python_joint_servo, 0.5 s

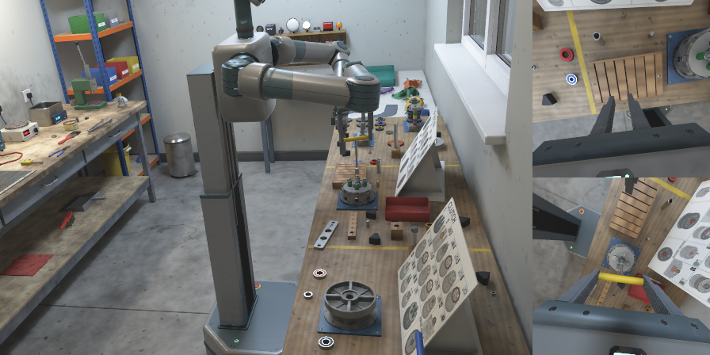R joints 84 18 -92 121 -97 90 -2, 448 -5 274, 1 1 -100, 97 26 1, 99. L joints 73 53 -110 136 58 -75 89, 378 244 129, 0 0 -100, 1 -100 0, 29. Torso joints 917. Base. Camera 544 -1889 953, -22 89 -40, 98 20 -10
right.servo_j([1.467, 0.321, -1.598, 2.114, -1.697, 1.565, -0.035])
right.gripper.move(0.099)
left.servo_j([1.282, 0.924, -1.914, 2.368, 1.019, -1.316, 1.556])
left.gripper.move(0.029)
torso.move(0.917)
base.move(0.000, 0.000, 0.000)

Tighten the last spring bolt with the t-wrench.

right.servo_j([1.520, 0.356, -1.639, 2.139, -1.669, 1.519, -1.137])
right.gripper.move(0.088)
left.servo_j([1.281, 0.924, -1.915, 2.366, 1.017, -1.315, 1.556])
